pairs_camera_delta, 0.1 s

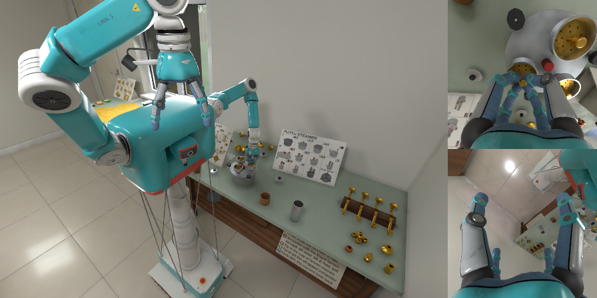R -91 -80 455, 0 83 55, 61 -44 66, 126, tips 0 -73 123, 72 0 123, 0 72 123, -72 0 123. L 183 87 1348, 1 84 55, -94 20 -29, 6, tips 0 12 123, 10 0 123, 0 -8 122, -9 0 123. Base. Camera 970, 0 -84 -55

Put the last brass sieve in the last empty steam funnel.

R: thumb thumb_x=+0 thumb_y=+0 thumb_z=+0 index index_x=+0 index_y=+0 index_z=+0 middle middle_x=+0 middle_y=+0 middle_z=+0 ring ring_x=+0 ring_y=+0 ring_z=+0 | L: position x=+0 y=+6 z=+3 grip=-6 thumb thumb_x=+0 thumb_y=-28 thumb_z=-21 index index_x=-35 index_y=+4 index_z=-31 middle middle_x=+0 middle_y=+29 middle_z=-24 ring ring_x=+34 ring_y=+4 ring_z=-30 | base forward=+0 left=+0 turn_left=+0.0
